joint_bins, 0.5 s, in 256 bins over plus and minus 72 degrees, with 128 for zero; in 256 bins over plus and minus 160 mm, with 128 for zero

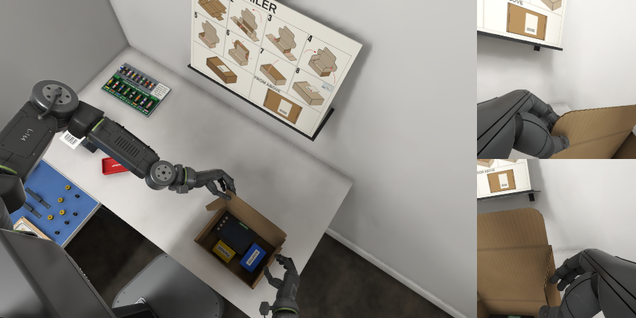R joints 19 66 -66 107 133 5 -20, 425 -188 190, 8 75 -66, 100 -7 4, 30, tips 13 18 104, 18 62 106, 3 61 105, -11 61 102, -23 63 92. L joints 64 46 -109 112 157 31 -18, 466 25 255, 7 -82 -57, -100 -8 0, 3, tips 13 -32 105, 18 -48 105, 3 -47 105, -10 -45 102, -24 -44 92. Torso joints 916. Base. Camera 321 -158 1112, 26 27 -93, 72 -70 0

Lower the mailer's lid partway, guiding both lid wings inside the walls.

155 131 110 118 107 109 131 124 128 122 128 128 131 127 128 133 128 128 133 128 128 132 128 141 138 115 131 134 122 114 150 128 148 128 127 109 128 128 109 128 128 107 128 128 107 128 128 128 128 128
